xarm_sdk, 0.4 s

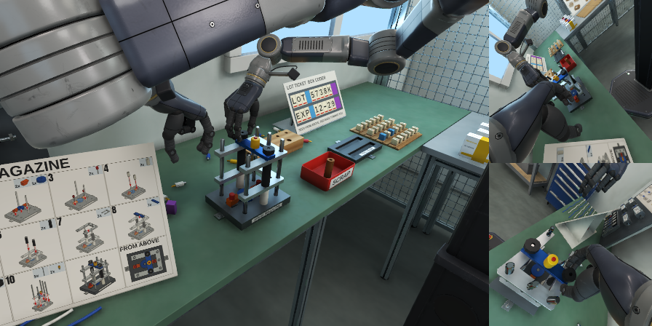R 483 -3 203, 0 -1 -100, -13 99 -1, 36, tips 15 21 124, 24 72 126, 7 73 125, -10 40 66, -21 39 59. L 368 247 281, 0 0 -100, 1 100 0, 50, tips 16 -15 124, 23 -79 125, 6 -79 125, -10 -40 66, -22 -39 60. Base. Camera -126 557 608, 62 -58 -52, -66 -75 5
right.set_servo_cartesian([483.4, -3.2, 202.7, -179.6, 0.0, -172.4])
right.set_gripper_position(322)
right.move_thumb(15.0, 21.2, 124.4)
right.move_index(23.8, 72.1, 125.8)
right.move_middle(6.6, 73.0, 124.7)
right.move_ring(-9.7, 40.0, 65.9)
right.move_little(-21.1, 38.7, 59.3)
left.set_servo_cartesian([367.9, 247.4, 281.0, -179.8, -0.1, 179.3])
left.set_gripper_position(439)
left.move_thumb(15.5, -14.7, 123.9)
left.move_index(23.4, -79.2, 125.0)
left.move_middle(6.0, -79.2, 124.8)
left.move_ring(-10.2, -40.2, 66.2)
left.move_little(-21.7, -38.7, 59.5)
base.move(0.0, 0.0, 0.0)

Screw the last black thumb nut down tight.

right.set_servo_cartesian([484.0, -0.4, 204.6, -180.4, 0.0, -134.7])
right.set_gripper_position(224)
right.move_thumb(15.0, 26.2, 124.4)
right.move_index(23.8, 66.1, 125.8)
right.move_middle(6.6, 69.0, 125.7)
right.move_ring(-9.7, 39.9, 65.9)
right.move_little(-21.5, 38.9, 58.5)
left.set_servo_cartesian([368.2, 248.5, 280.6, -179.8, -0.1, 179.3])
left.set_gripper_position(440)
left.move_thumb(15.6, -14.6, 123.9)
left.move_index(23.4, -79.4, 125.0)
left.move_middle(6.0, -79.3, 124.8)
left.move_ring(-10.3, -40.3, 65.4)
left.move_little(-21.5, -38.7, 59.6)
